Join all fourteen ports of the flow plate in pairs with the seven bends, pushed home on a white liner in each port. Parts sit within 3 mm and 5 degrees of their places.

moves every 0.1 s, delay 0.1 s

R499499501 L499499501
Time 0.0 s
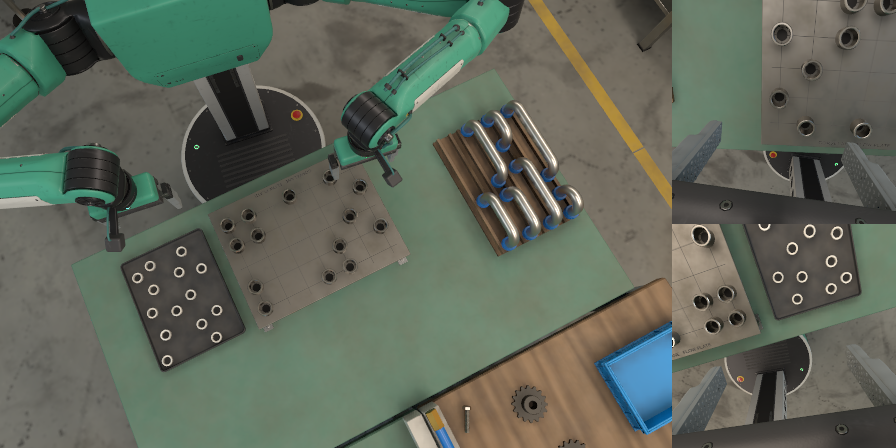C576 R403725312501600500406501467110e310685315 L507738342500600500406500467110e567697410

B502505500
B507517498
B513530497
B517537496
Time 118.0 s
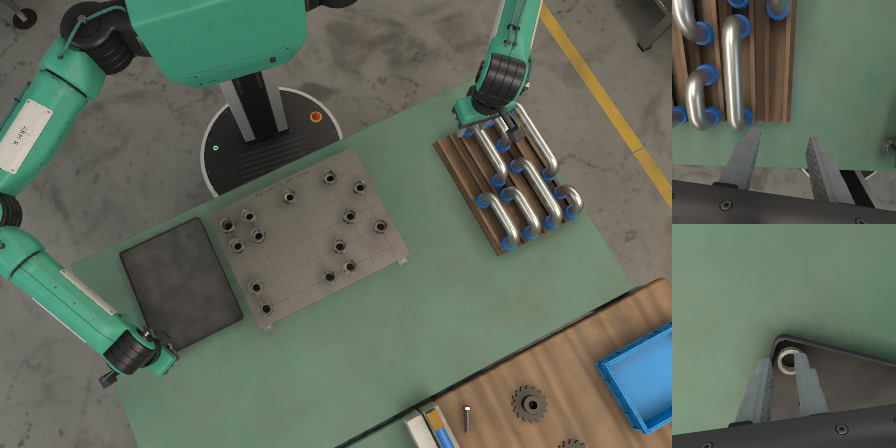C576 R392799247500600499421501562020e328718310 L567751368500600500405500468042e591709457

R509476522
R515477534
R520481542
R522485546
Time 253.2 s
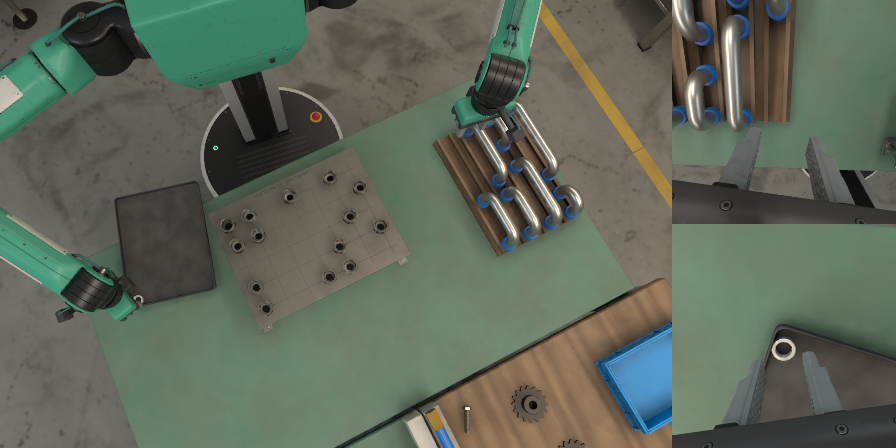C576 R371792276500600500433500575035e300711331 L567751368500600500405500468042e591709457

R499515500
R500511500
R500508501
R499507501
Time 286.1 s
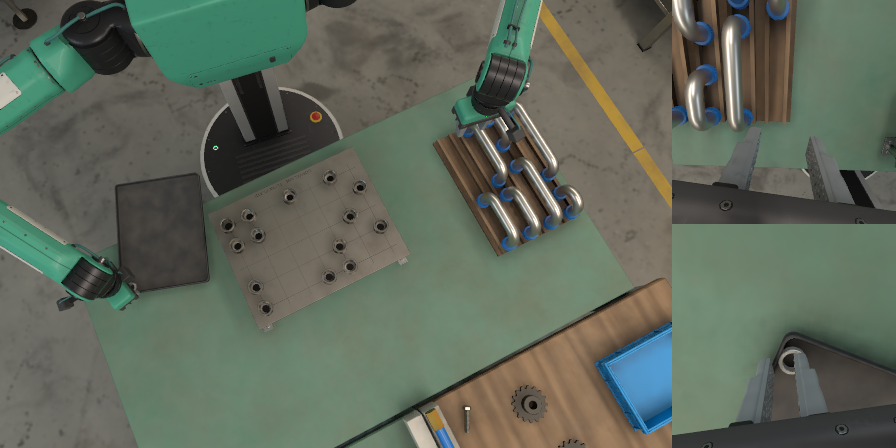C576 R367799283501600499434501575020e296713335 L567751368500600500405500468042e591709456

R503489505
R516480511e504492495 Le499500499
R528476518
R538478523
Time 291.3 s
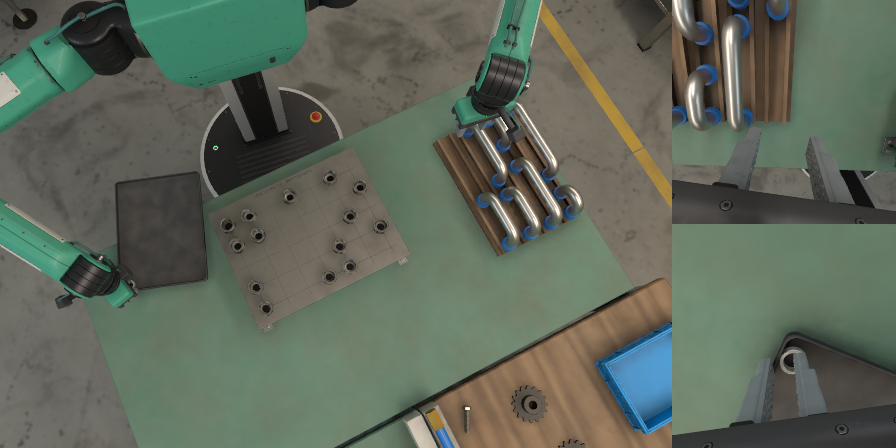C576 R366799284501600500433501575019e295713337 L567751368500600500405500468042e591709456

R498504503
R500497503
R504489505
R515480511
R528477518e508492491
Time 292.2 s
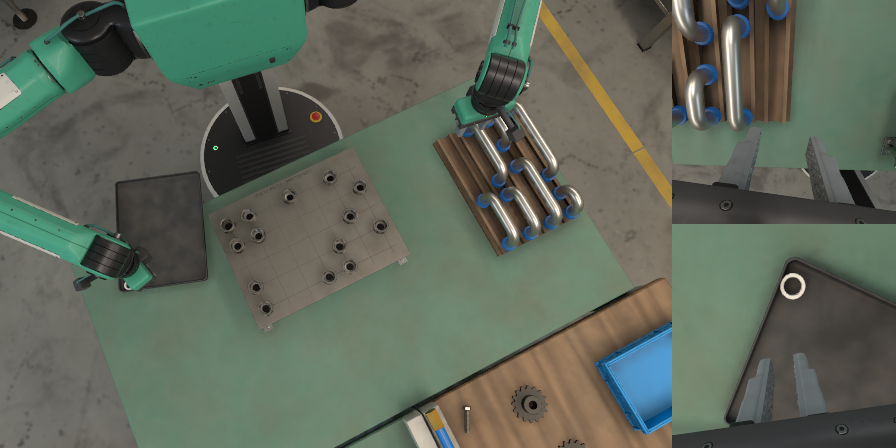C576 R382788294500600500433500575019e300709331 L567751368500600500405500468042e591709457

R545484527
R545484527500500500500e533490472
R545484526
R545485526
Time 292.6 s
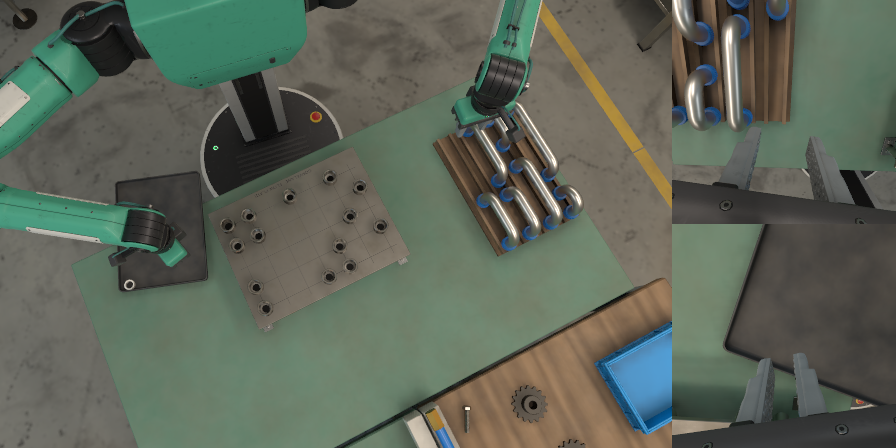C576 R402781306500600500434500575019e313706320 L567751368500600500405500468042e591709457

R545489527
R542494525e545494476
R531500519 Le501502498
R519503512
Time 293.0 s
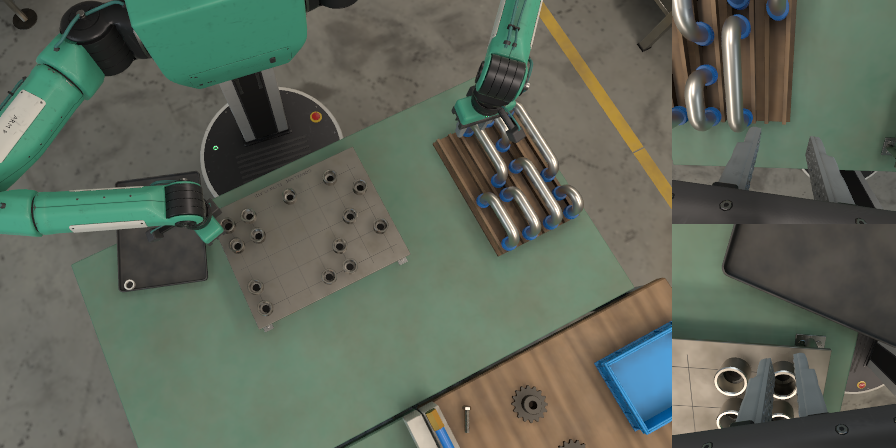C576 R422777317499600500433499575019e331703308 L567751368500600500405500468042e591709457

R508503506
hold
hold
hold
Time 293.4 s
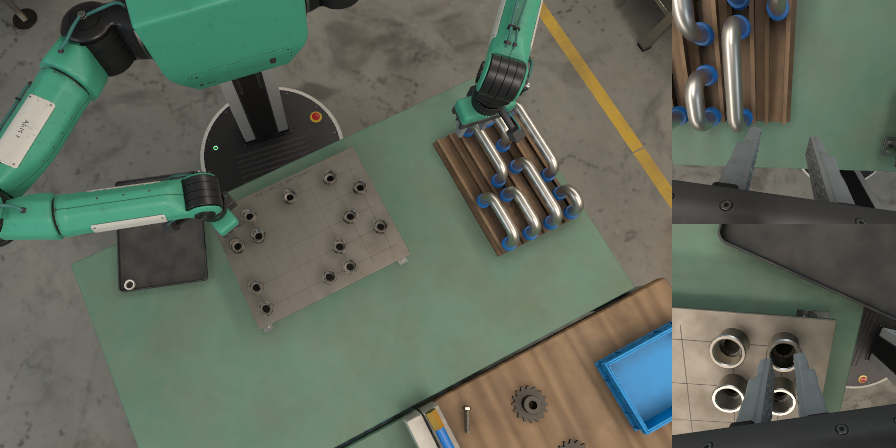C576 R427778320500600500434499575019e338704306 L567751368500600500405500468042e591709457

hold
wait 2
R498500500
hold
R498499501
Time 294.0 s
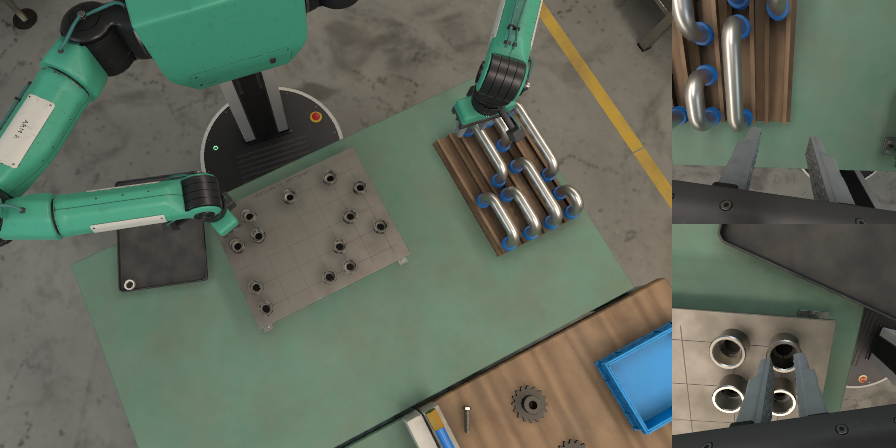C576 R427778320500600500433499575019e337704306 L567751368500600500405500468042e591709457

hold
hold
R493499497500500500516
R485499493
R472501487
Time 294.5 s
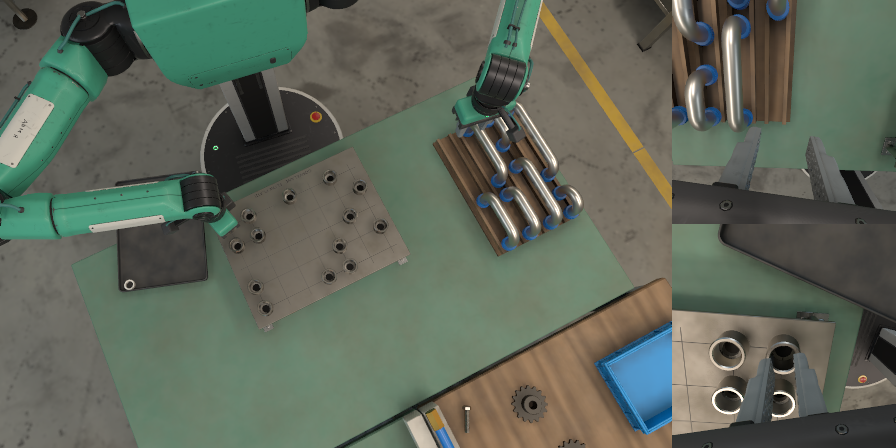C576 R426778320500600500433499575022e336704306 L567751368500600500405500468042e591709457

R462503482e462501519
R457506479e459502523
R455509477e460504525
R455510477
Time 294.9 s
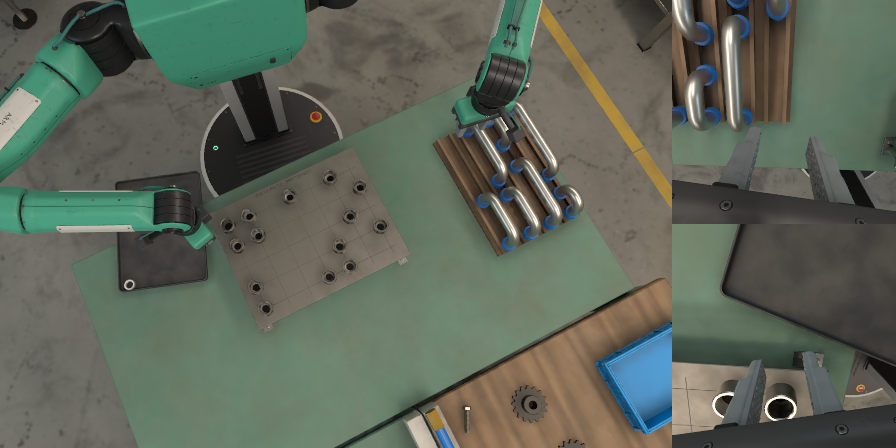C576 R412779312500600501433500575035e321705314 L567751368500600500405500468042e591710457

R456511477
R456512478
R456511478
R456511478
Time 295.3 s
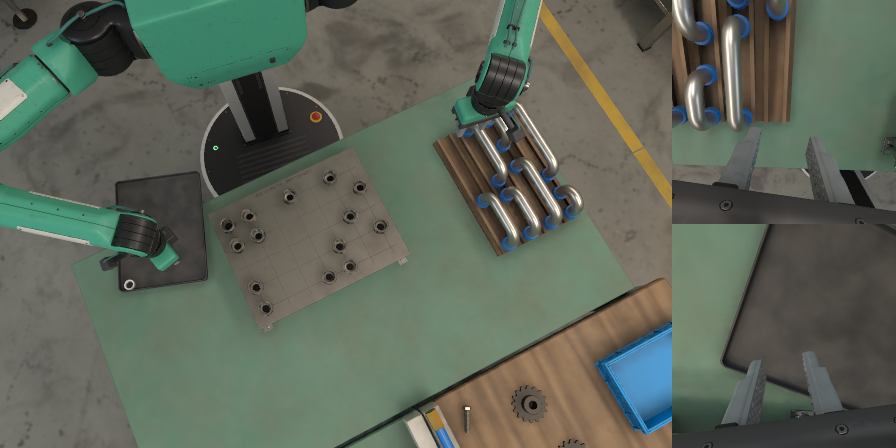C576 R393784301500600500433500575035e305708326 L567751368500600500405500468042e591709457

R456511478
R458511479
R461510480e488501516
R471507485
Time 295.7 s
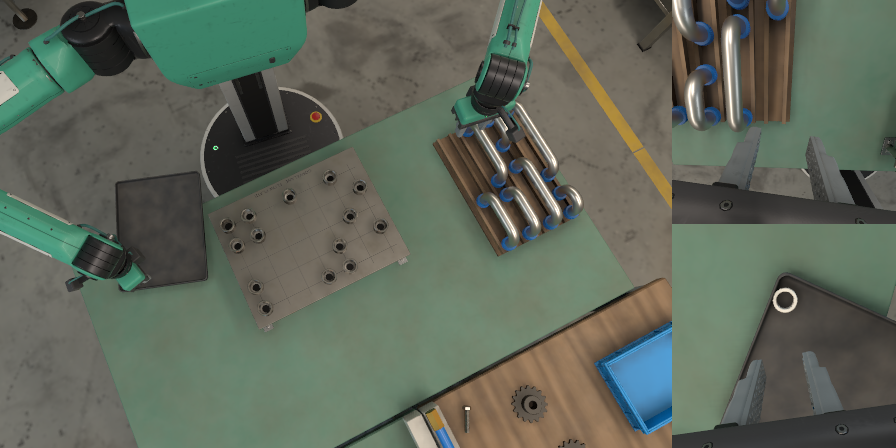C576 R374790291500600500433500575035e296711336 L567751368500600500405500468042e591709457

R482503491
R492501497
hold
hold
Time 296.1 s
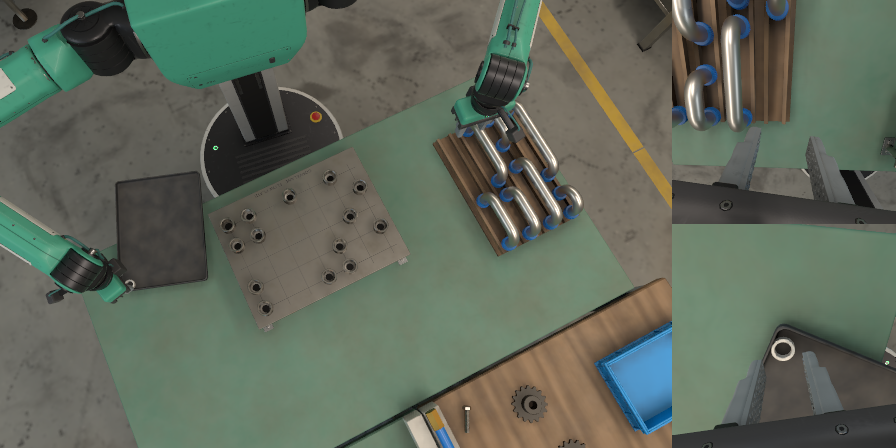C576 R365792286500600500433500575035e293711340 L567751368500600500405500468042e591709457

hold
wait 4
R500507501
R500515500
R499515500
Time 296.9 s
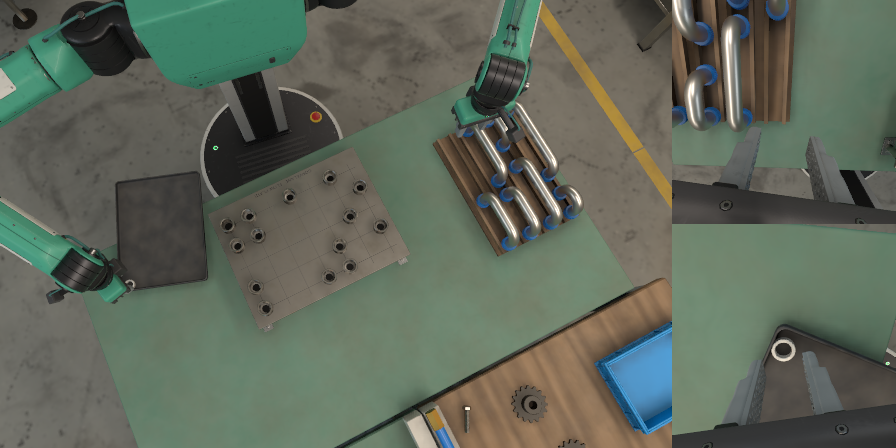C576 R365793286500600500433500575035e293711339 L567751368500600500405500468042e591709457

R499511501
R500508501
R500507501
R500505501
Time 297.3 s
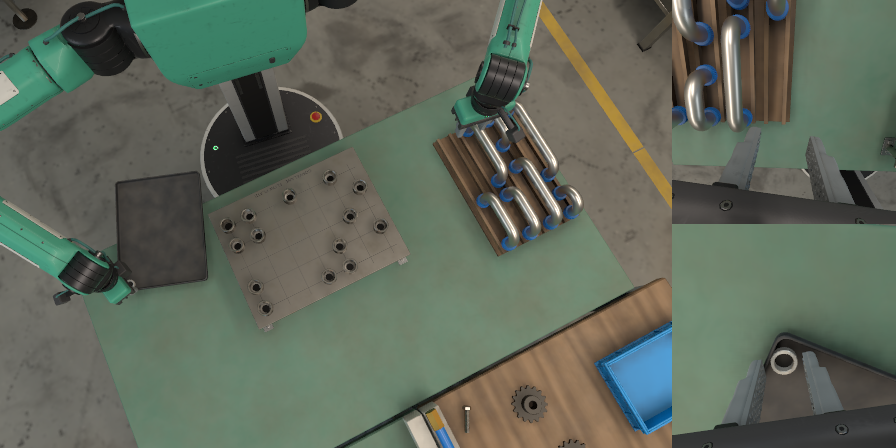C576 R365799286500600500434500575035e294713338 L567751368500600500405500468042e591709457

R500505501500500500485
R500505501501500500500
hold
hold
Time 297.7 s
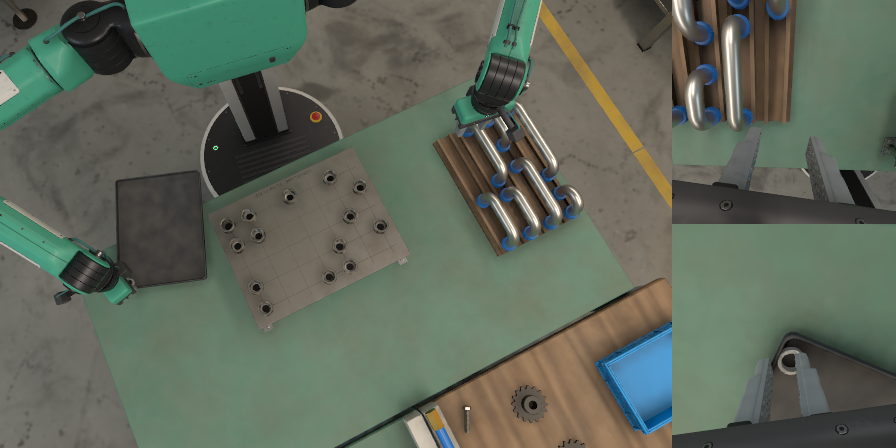C576 R365799286500600499434501575019e294713338 L567751368500600500405500468042e591709456

R498504502
R500497503
R503489505
R516480510
R529476517e509492490
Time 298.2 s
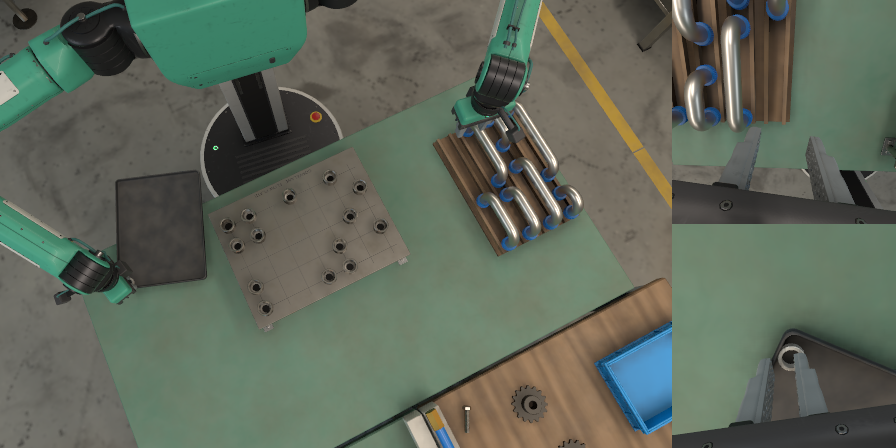C576 R366797286500600500434500575019e294713338 L567751368500600500405500468042e591709456

R539478522e515491482
R544482524e520493477
R546484525e522493475
R546484526
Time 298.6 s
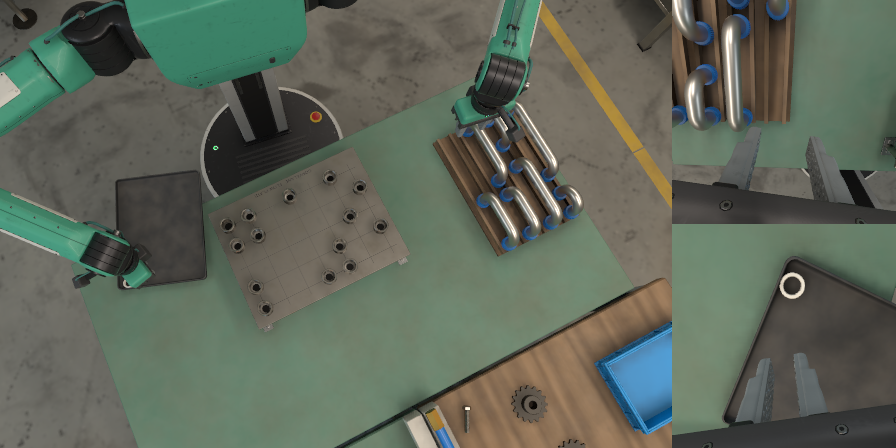C576 R382788295500600500434500575019e299709332 L567751368500600500405500468042e591709457

R546484526
R546484526
R546484526e539489471
R546485526
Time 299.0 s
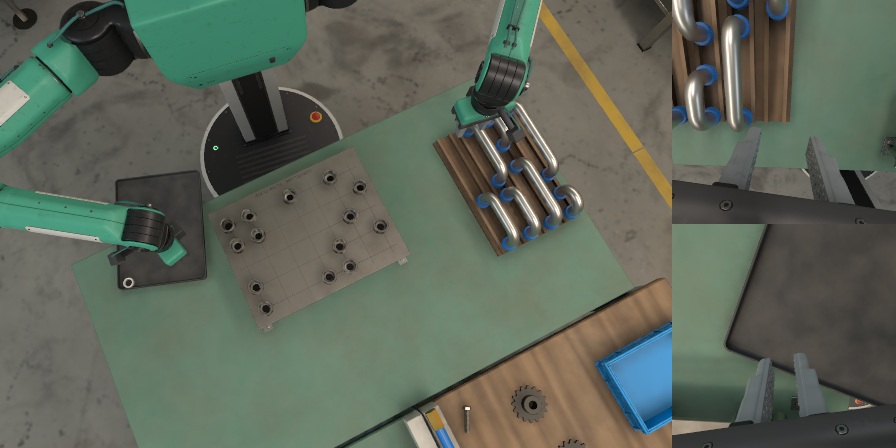C576 R402781306500600500434500575019e312707320 L567751368500600500405500468042e591709457

R545489525
R542494523
R532500518
R519503512499500499500
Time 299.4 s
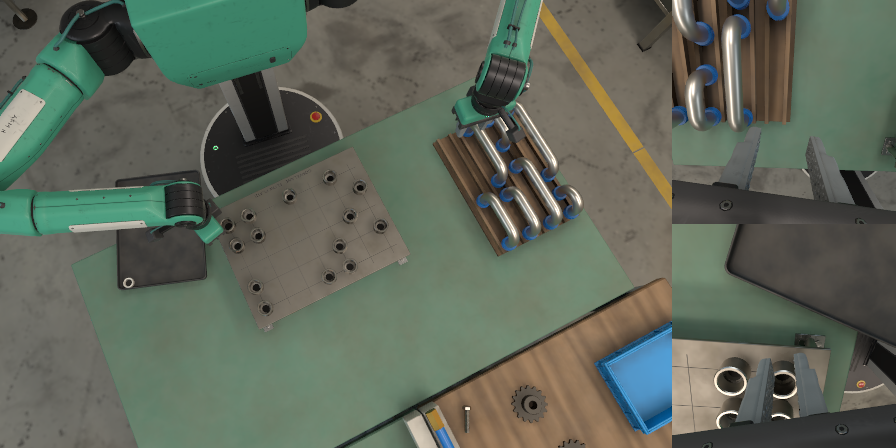C576 R422777317499600501434499575019e331703308 L567751368500600500405500468042e591709457

R508503506
hold
hold
hold
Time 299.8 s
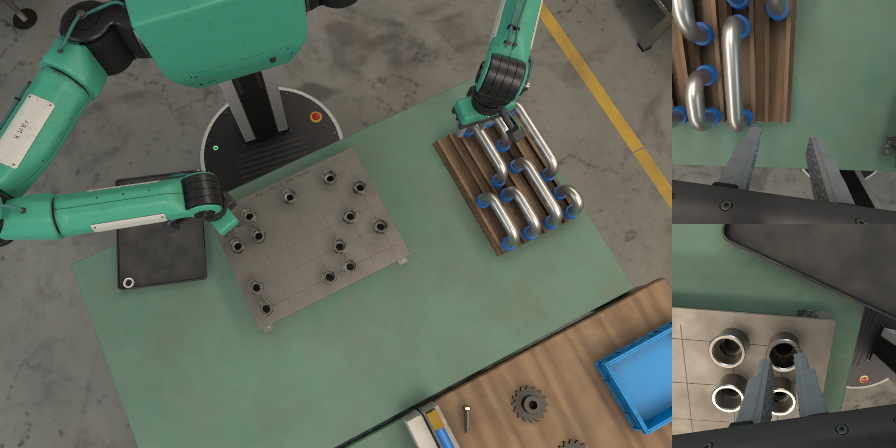C576 R428778321500600500434500575019e338704306 L567751368500600500405500468042e591709457

hold
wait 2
R498499500
hold
hold
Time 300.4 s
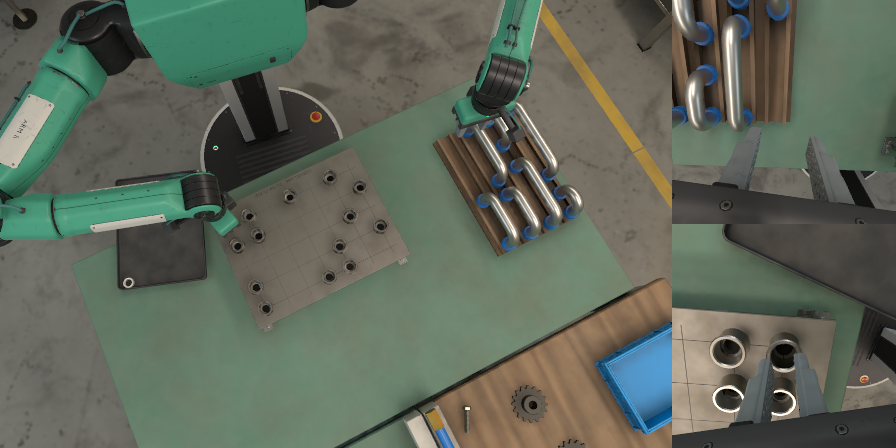C576 R427778320500600500434500575019e337704306 L567751368500600500405500468042e591709457

hold
R492499498500500500516
R484499494e485497507
R472501487
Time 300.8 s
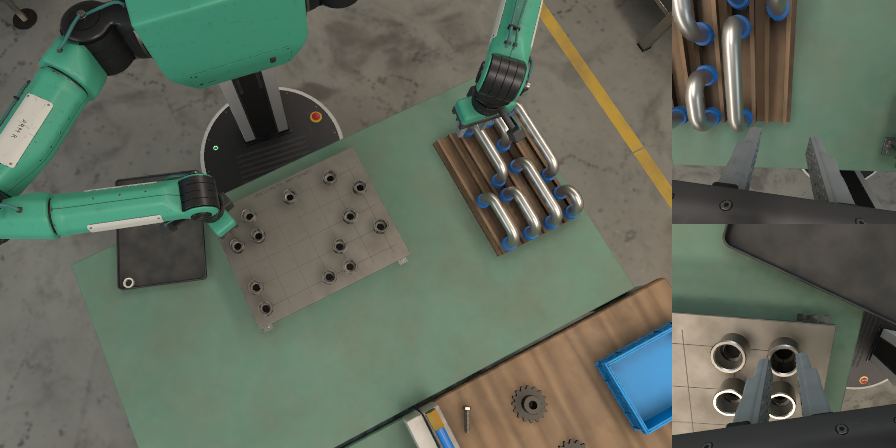C576 R425778319500600500434500575033e336704306 L567751368500600500405500468042e591709457

R462503482
R456506480
R455509479
R455511478e464505526
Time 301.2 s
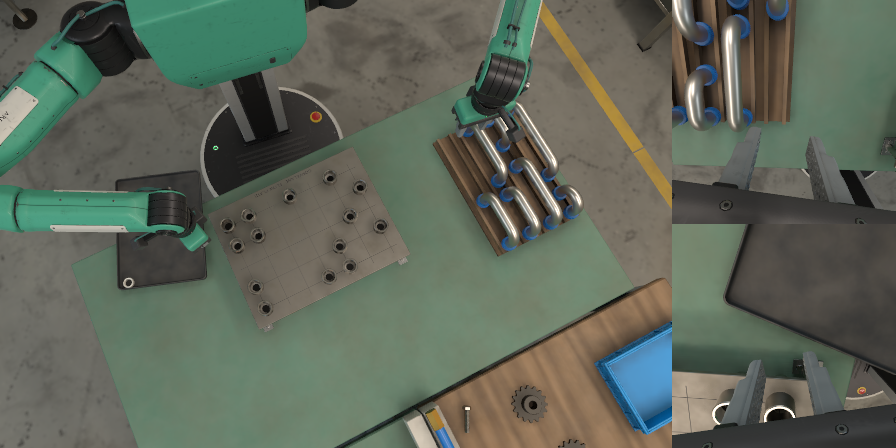C576 R409780311500600500433500575035e320705314 L567751368500600500405500468042e591709457

R455511478
R456511479
R455511479
R455511478501500501500
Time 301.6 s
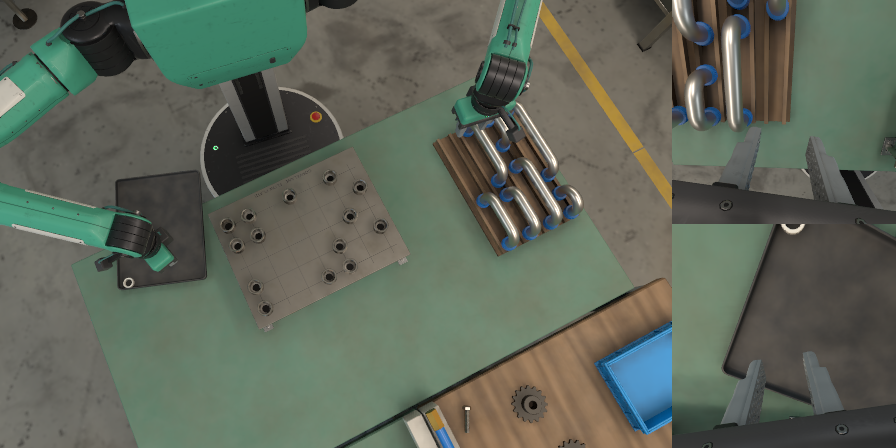C576 R390785301500600500433501575035e305708326 L567751368500600500405500468042e591709457

R456511478
R458511479
R461510482e488500517
R470507486
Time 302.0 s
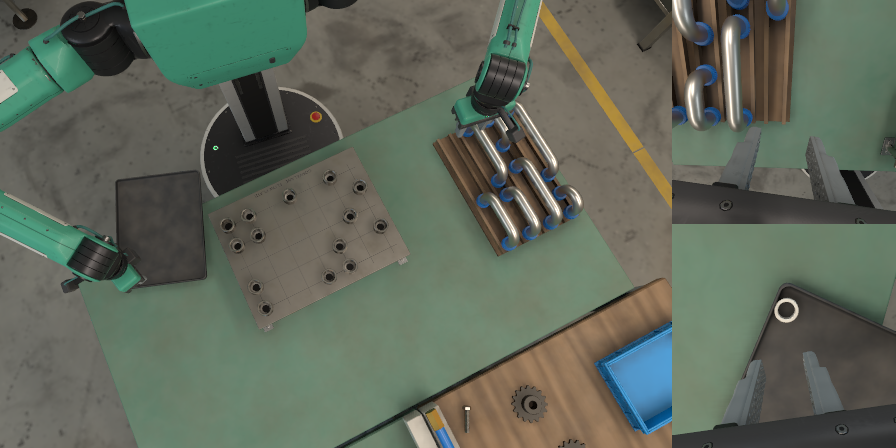C576 R371790291500600501433499575035e295711337 L567751368500600500405500468042e591709457

R481503491
R491501497
R498500500
hold
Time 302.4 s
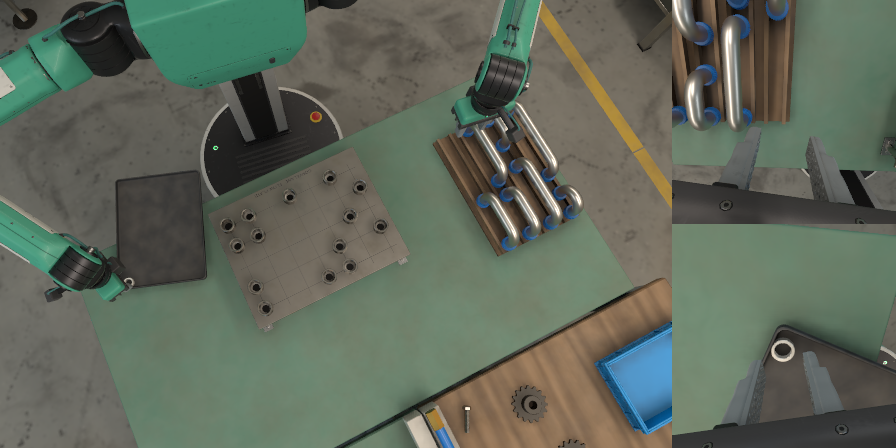C576 R364792287500600500433499575035e292711341 L567751368500600500405500468042e591709456

hold
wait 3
R501499501
hold
hold
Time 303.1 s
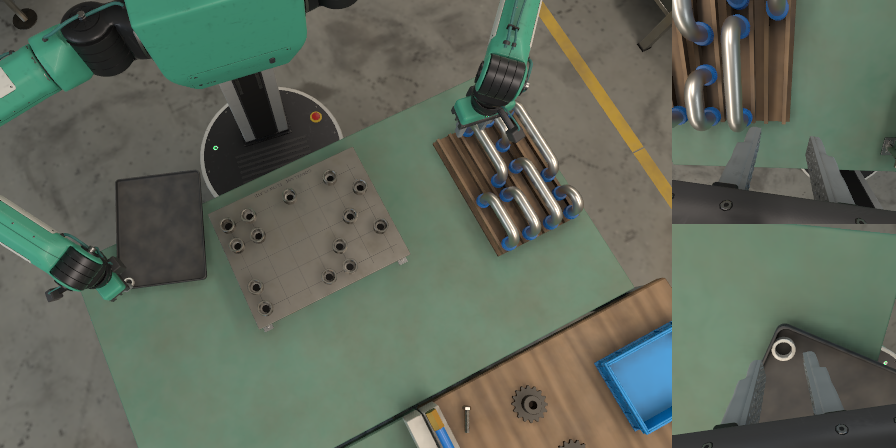C576 R364792287499600500433499575035e292711340 L567751368500600500405500468042e591709456

hold
R499507501
R499515501
R499515501
R499511501
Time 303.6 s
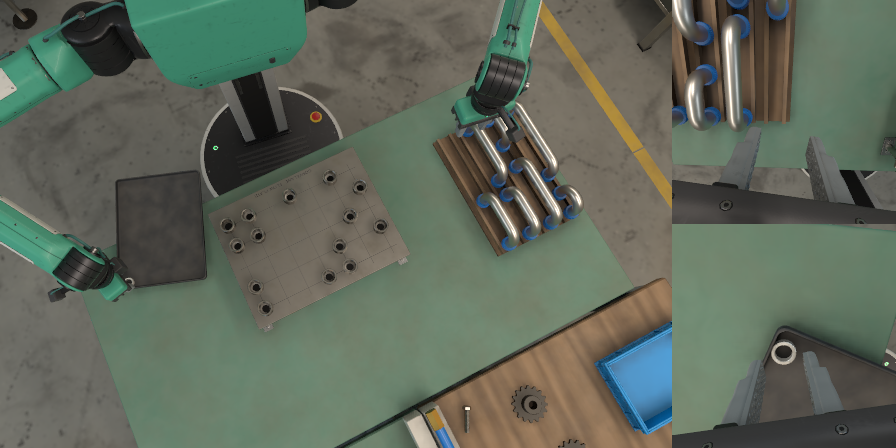C576 R364795287500600500433499575035e293712340 L567751368500600500405500468042e591709456

R499508501
R499507501
R499505501
R499505501500500500484
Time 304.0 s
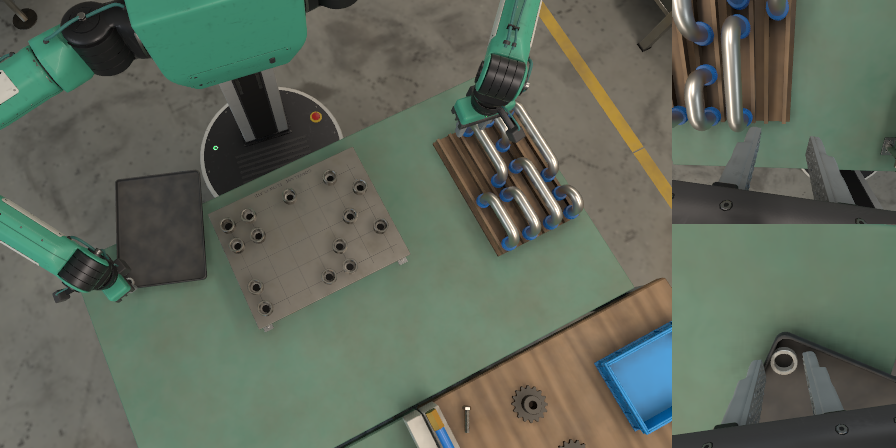C576 R364799287500600500433500575035e293712339 L567751368500600500405500468042e591709456

hold
hold
hold
R499504502
R500497503
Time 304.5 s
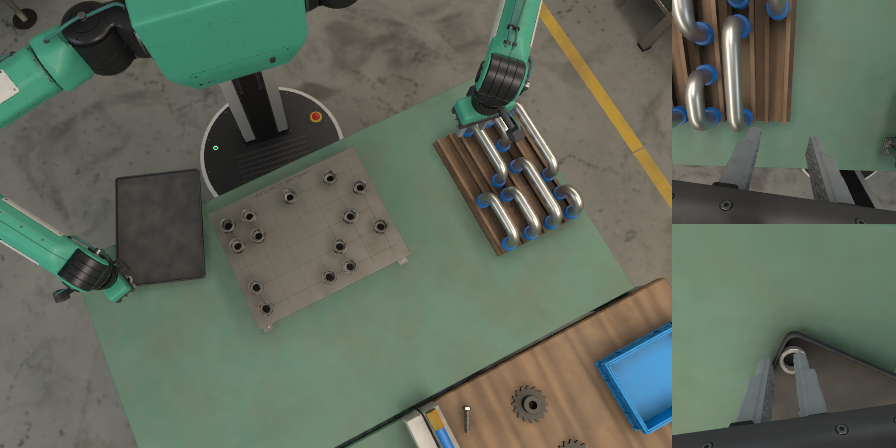C576 R364799287500600499433501575019e293713339 L567751368500600500405500468042e591709456

R504489505
R516480509
R529476516
R539478521
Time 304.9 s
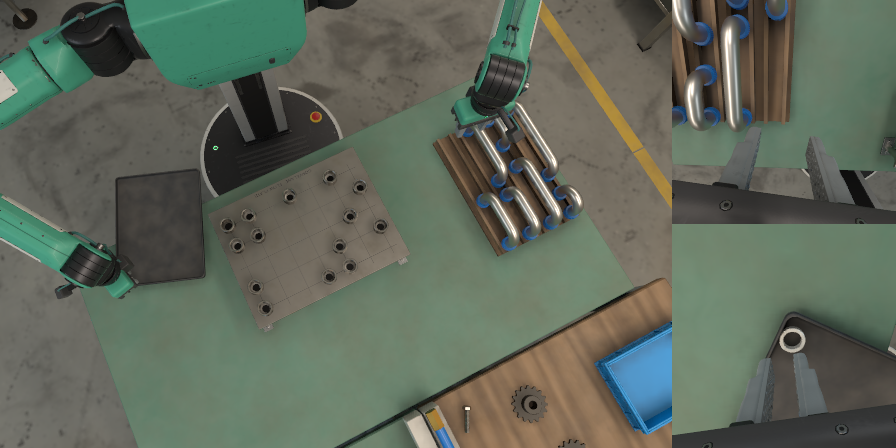C576 R369793290500600500434500575019e294712339 L567750368500600500405500468042e591710456

R545482523e520491476
R547484524e523489473
R547484525
R546484525
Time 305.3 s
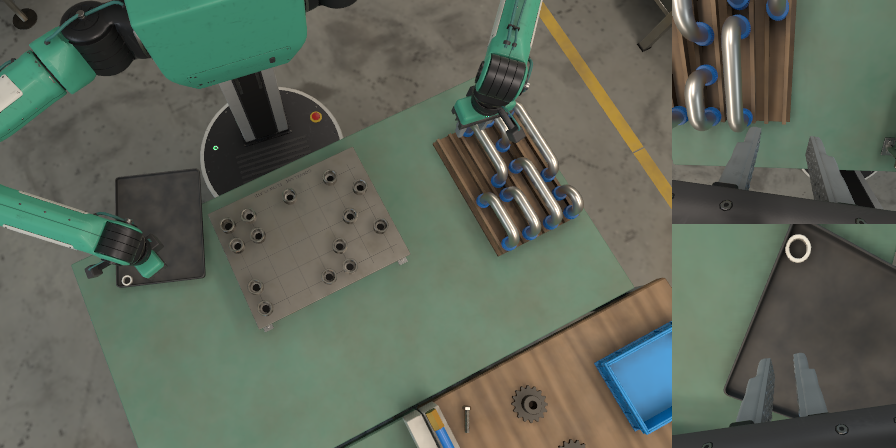C576 R389786300499600500433500575019e302708329 L567751368500600500405500468042e591709456

R546484525
R547484525e537490471
R547485525e542489471
R546489525e544492473
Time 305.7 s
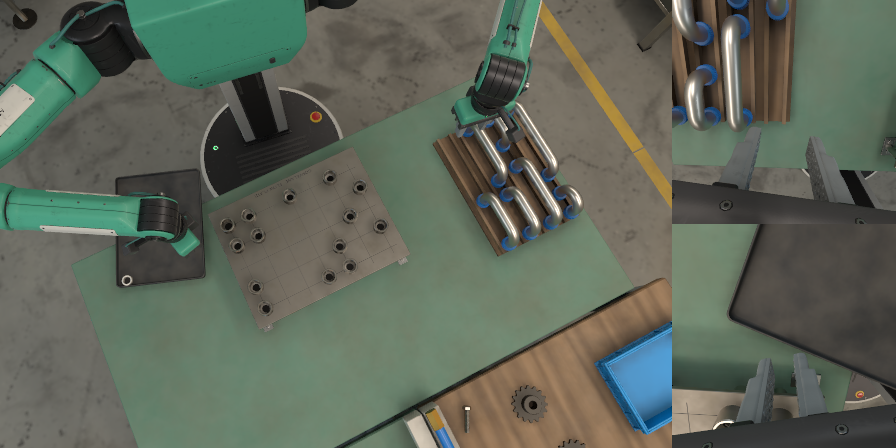C576 R409779311499600500433499575019e316705317 L567751368500600500405500468042e591709457

R543494523e544495476
R532500517
R520503511
R508503506
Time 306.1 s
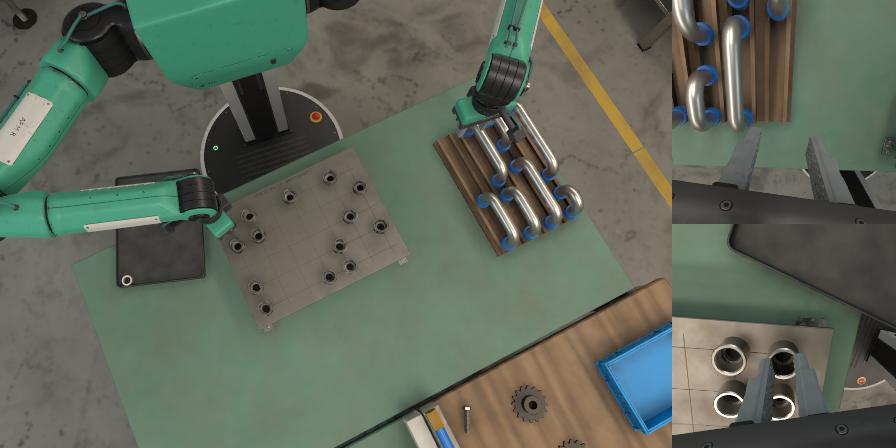C576 R426777320499600501433499575019e335703307 L567751368500600500405500468042e591710456

R501501502499500499500
hold
hold
hold
